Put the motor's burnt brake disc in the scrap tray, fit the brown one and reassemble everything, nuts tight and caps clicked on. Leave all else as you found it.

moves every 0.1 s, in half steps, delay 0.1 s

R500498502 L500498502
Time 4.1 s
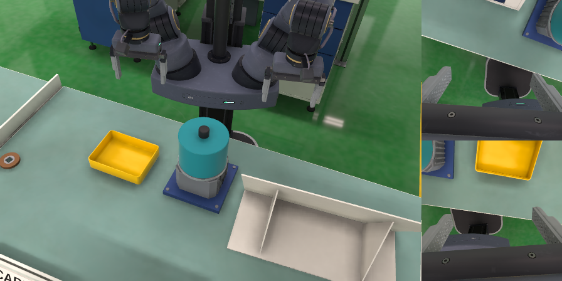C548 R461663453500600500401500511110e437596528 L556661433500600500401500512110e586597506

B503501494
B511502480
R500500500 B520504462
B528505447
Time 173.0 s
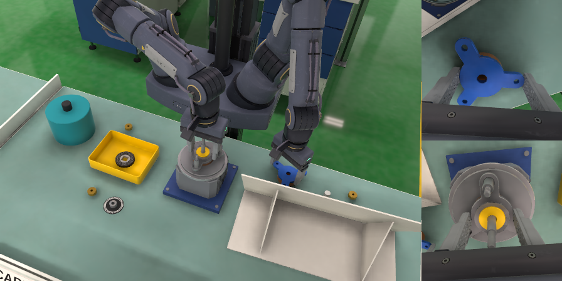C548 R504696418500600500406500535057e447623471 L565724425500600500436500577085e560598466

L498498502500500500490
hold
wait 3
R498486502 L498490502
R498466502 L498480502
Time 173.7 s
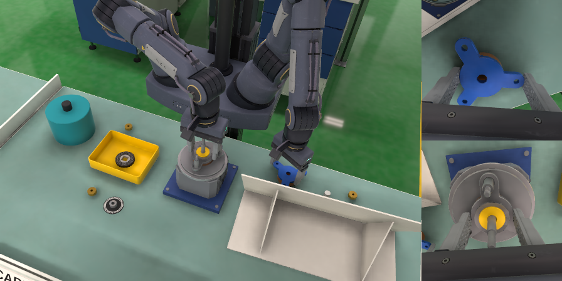C548 R504696418500600500406500535058e447623471 L565724425500600500436500577085e560598466

R500444504 L500464502
R500432504 L500450502
R500426504e507486510 L494426502e524482563
R494432506500500500478 L488412501e541484573
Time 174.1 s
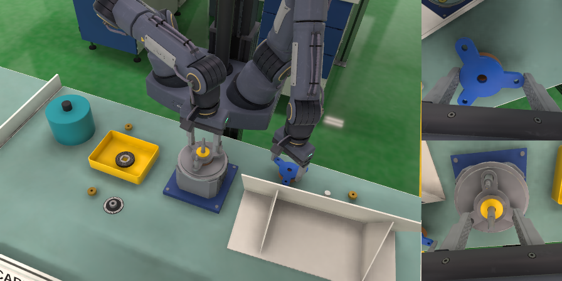C548 R504684418500600500406500535058e448619474 L565716425500600500436500577085e564595476

R470456526 L476402500
R445484548 L466404500
R424506561 L452406499
R418518568 L440410498
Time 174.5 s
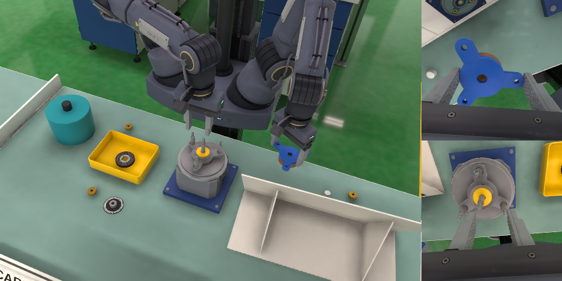C548 R496677424500600500407500536036e440614482 L560697425500600500436500577085e580594488

R416526570e432478569 L425420495
R418528568e439482570 L418430496
R418532568e447482574 L410438496
R422532567e459482575 L408448496
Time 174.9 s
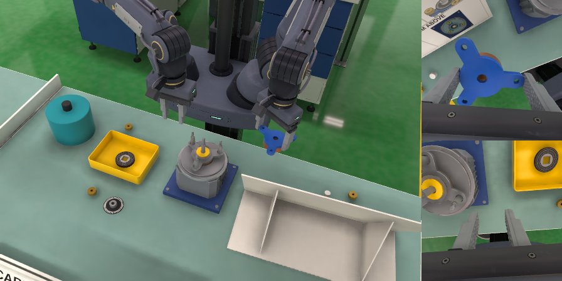C548 R479683438500600500407500536036e426609498 L544681424500600500436500577085e576594489

R422536567e465482579 L403456494
R422538567e473484578 L401462493
R424542565500498500500 L397470493
R426546563 L401480493
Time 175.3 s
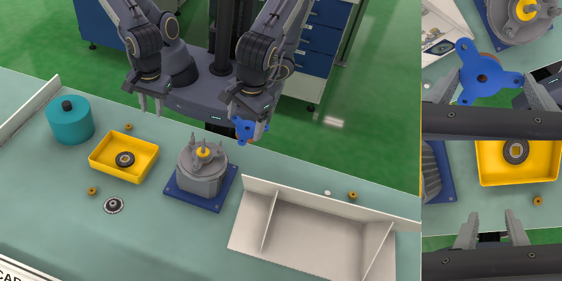C548 R463691452501600500406501535036e421606515 L524673422500600500436500577085e558592487

R428552561 L407488494
R434556559 L418494495
R443560550 L438502496
R457560539 L460508497
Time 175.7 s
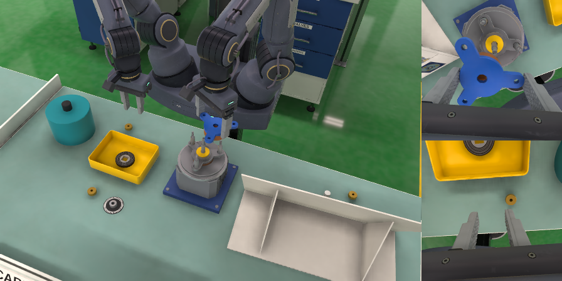C548 R448702464501600500406501535036e420604526 L505672421500600500436500577085e544593485

R474552524 L482506497
R487542513
R496524506
hold
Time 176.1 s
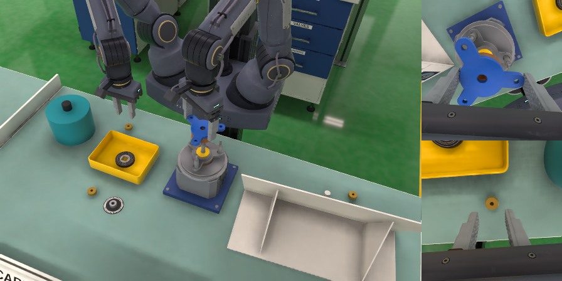C548 R443713468501600500406501535036e417606524 L501674420500600500436500577085e542594484

hold
L502496502
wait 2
L504496502
R504500500
L504496502
